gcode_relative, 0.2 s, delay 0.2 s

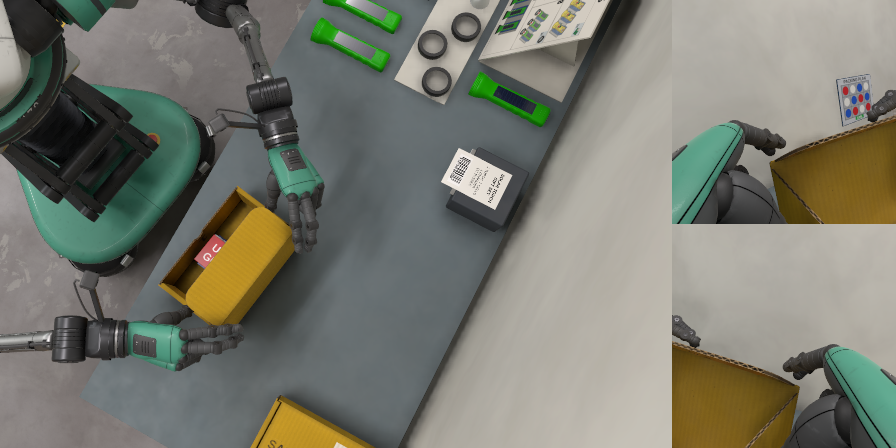R 659 -87 204, 36 66 -66, 81 13 58, 96, tips 14 -13 122, 23 106 124, 6 107 125, -10 40 66, -21 39 59. L 658 108 204, 37 -65 -66, -81 13 -58, 96, tips 15 12 123, 24 -105 125, 7 -106 126, -10 -40 66, -21 -39 60. Base. Camera 841 7 1339, -10 14 -99, 79 61 0

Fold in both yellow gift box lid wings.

T1 G91 G1 X0.0 Y0.0 Z0.0 A-0.8 B0.0 C0.2 S94.0
T1 M100 (thumb) -1.2 9.3 1.8
T1 M100 (index) 0.0 -5.0 0.8
T1 M100 (middle) 0.0 -6.5 -0.1
T2 G91 G1 X-0.5 Y-0.1 Z0.1 A0.0 B0.0 C0.0 S92.9
T2 M100 (thumb) -1.3 -6.1 0.6
T2 M100 (index) 0.0 5.9 1.1
T2 M100 (middle) 0.0 5.2 0.0
